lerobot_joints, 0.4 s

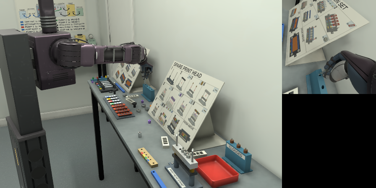R joints 82 -3 -93 53 62 -53 40, 625 134 114, 0 0 -100, 91 42 0, 6, tips 14 29 105, 20 48 105, 6 48 105, -8 34 52, -18 33 47. Torso joints 719. Base. Camera -289 -1178 559, 53 79 -33, 82 -56 -3
{"j1.pos": 82.3, "j2.pos": -2.9, "j3.pos": -93.3, "j4.pos": 53.0, "j5.pos": 62.4, "j6.pos": -52.8, "j7.pos": 40.5, "grip.pos": 7, "thumb_x.pos": 13.7, "thumb_y.pos": 29.3, "thumb_z.pos": 104.6, "index_x.pos": 19.8, "index_y.pos": 48.3, "index_z.pos": 105.1, "middle_x.pos": 5.6, "middle_y.pos": 47.5, "middle_z.pos": 105.4, "ring_x.pos": -8.1, "ring_y.pos": 34.0, "ring_z.pos": 51.9, "little_x.pos": -17.9, "little_y.pos": 33.3, "little_z.pos": 47.0, "t1.pos": 718.5, "forward.pos": 0.0, "left.pos": 0.0, "turn_left.pos": 0.0}

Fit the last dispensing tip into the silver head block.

{"j1.pos": 87.7, "j2.pos": 1.3, "j3.pos": -91.7, "j4.pos": 60.9, "j5.pos": 65.1, "j6.pos": -58.1, "j7.pos": 42.0, "grip.pos": 0, "thumb_x.pos": 13.4, "thumb_y.pos": 36.3, "thumb_z.pos": 102.7, "index_x.pos": 18.9, "index_y.pos": 44.5, "index_z.pos": 104.1, "middle_x.pos": 5.2, "middle_y.pos": 42.8, "middle_z.pos": 104.0, "ring_x.pos": -8.1, "ring_y.pos": 33.9, "ring_z.pos": 49.3, "little_x.pos": -17.9, "little_y.pos": 34.3, "little_z.pos": 44.6, "t1.pos": 719.1, "forward.pos": -0.2, "left.pos": -0.1, "turn_left.pos": 0.0}
